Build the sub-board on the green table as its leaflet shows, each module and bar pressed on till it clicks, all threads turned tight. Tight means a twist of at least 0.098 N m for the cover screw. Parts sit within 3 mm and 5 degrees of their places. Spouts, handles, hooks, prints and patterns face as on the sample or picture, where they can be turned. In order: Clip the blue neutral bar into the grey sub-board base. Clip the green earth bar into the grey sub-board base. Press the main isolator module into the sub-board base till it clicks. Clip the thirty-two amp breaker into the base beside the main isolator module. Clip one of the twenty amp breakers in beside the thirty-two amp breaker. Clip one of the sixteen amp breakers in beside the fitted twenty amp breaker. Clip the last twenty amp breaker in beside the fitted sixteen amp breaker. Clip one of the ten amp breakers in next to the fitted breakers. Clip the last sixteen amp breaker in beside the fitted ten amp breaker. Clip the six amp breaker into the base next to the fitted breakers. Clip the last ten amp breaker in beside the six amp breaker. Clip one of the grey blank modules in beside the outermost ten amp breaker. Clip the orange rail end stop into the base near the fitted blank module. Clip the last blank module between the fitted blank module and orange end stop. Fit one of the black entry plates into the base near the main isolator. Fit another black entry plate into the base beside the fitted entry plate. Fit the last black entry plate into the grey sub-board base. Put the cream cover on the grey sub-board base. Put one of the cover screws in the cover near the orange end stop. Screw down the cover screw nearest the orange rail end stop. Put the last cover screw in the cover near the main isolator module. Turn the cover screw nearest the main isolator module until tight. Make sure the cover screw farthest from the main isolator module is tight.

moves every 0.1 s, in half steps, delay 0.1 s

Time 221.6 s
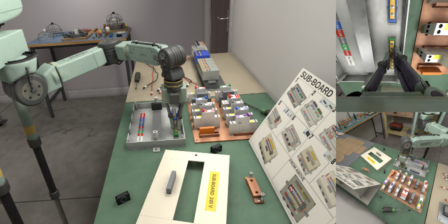C527 R500621459500600500600500502008e439568525

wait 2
R500506500
R500512500
R500516500
R500522500
R500528500
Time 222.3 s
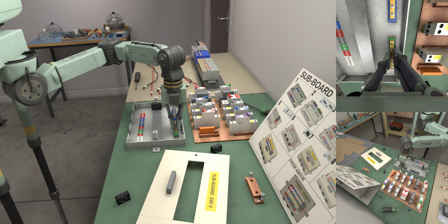C527 R500621459500600500600500502008e439569525

R500532500
R500534500
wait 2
R500520500
R500510500500500503508
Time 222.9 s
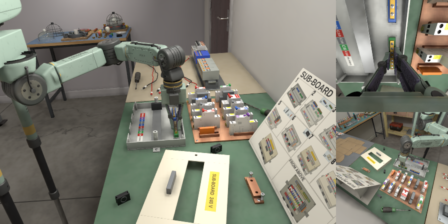C527 R500621459501600500600499502008e439569525

R500502500e498496501
R500498500e497492503
R500498500500500500500
hold
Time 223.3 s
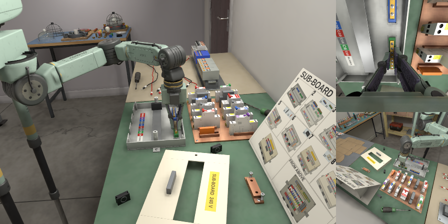C527 R500621459500600500600500502008e439568525

R500498500
hold
hold
hold
